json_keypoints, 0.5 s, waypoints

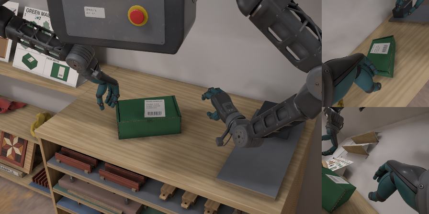R 258 -173 150, 65 54 -53, 40 34 85, 41, tips 15 19 124, 21 75 125, 4 75 125, -13 75 122. L 187 171 143, -15 7 -99, -88 45 16, 27, tips 15 -26 124, 21 -68 126, 4 -68 125, -13 -68 122. Base. Camera -904 -357 897, 81 24 -54, 28 -96 -2
{"right": {"points": [179.9, -238.6, 213.0, 245.9, -183.6, 123.9, 270.5, -163.0, 175.6], "thumb": [15.0, 18.9, 124.2], "index": [21.1, 74.9, 125.4], "middle": [3.9, 74.6, 124.9], "ring": [-12.8, 75.5, 122.1]}, "left": {"points": [204.1, 162.7, 261.8, 166.1, 181.8, 147.1, 207.3, 160.8, 139.5], "thumb": [14.9, -26.0, 124.0], "index": [21.2, -67.7, 125.5], "middle": [4.0, -68.1, 124.9], "ring": [-12.8, -68.2, 121.7]}, "base": [0.0, 0.0, 0.000]}

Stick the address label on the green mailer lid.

{"right": {"points": [179.8, -238.5, 213.0, 246.0, -183.5, 124.1, 270.5, -163.1, 175.5], "thumb": [15.1, 18.7, 124.2], "index": [21.1, 74.8, 125.4], "middle": [3.9, 74.6, 124.8], "ring": [-12.8, 75.5, 122.0]}, "left": {"points": [175.5, 212.5, 263.3, 136.1, 231.0, 148.7, 181.5, 209.3, 140.9], "thumb": [15.5, -24.6, 124.0], "index": [21.3, -70.0, 125.6], "middle": [4.0, -69.4, 124.9], "ring": [-12.8, -70.6, 121.7]}, "base": [-0.1, -0.1, 0.000]}
